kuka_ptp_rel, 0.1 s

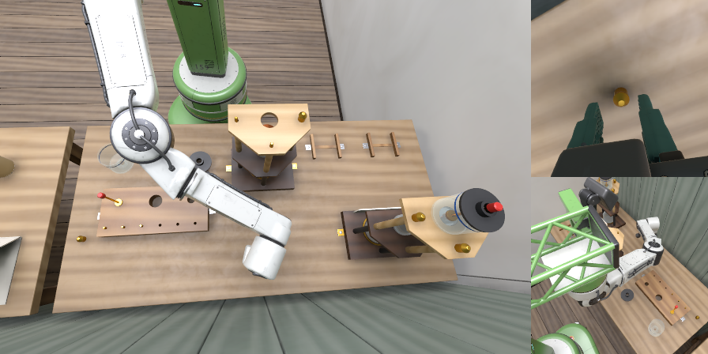R joints -7 68 -102 57 77 -68 77, 864 327 772, 0 0 -100, -13 -99 0, 40. Torso joints 474. Base. Camera 858 292 1541, -31 4 -95, -7 100 7

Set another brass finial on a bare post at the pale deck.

PTP_REL {A1 -0.67, A2 -0.98, A3 0.17, A4 -1.77, A5 -0.31, A6 1.00, A7 -0.63}
